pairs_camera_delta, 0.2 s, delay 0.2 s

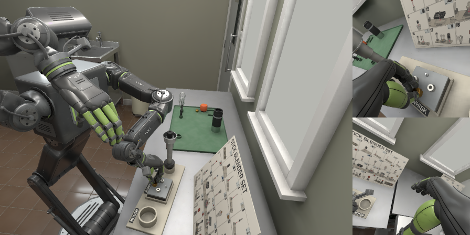R -182 28 488, -4 86 51, 92 23 -32, 96, tips 15 -12 123, 21 106 124, 4 106 125, -13 107 122, -28 104 102. L -88 253 842, -3 86 51, -76 31 -56, 3, tips 15 -37 125, 24 -56 126, 6 -55 124, -10 -40 66, -21 -39 59. Base. Camera 721, 3 -86 -51

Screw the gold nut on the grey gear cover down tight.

R: position x=-1 y=-1 z=+1 rotation rx=-0.1 ry=+0.0 rz=+0.0 | L: position x=-2 y=+9 z=+6 rotation rx=-1.1 ry=+32.4 rz=+19.9 grip=+1 thumb thumb_x=-1 thumb_y=+0 thumb_z=+0 index index_x=+0 index_y=+0 index_z=-1 middle middle_x=+0 middle_y=-2 middle_z=+2 ring ring_x=+0 ring_y=-1 ring_z=+0 little little_x=+0 little_y=+0 little_z=+0 | base forward=+0 left=+0 turn_left=+0.0
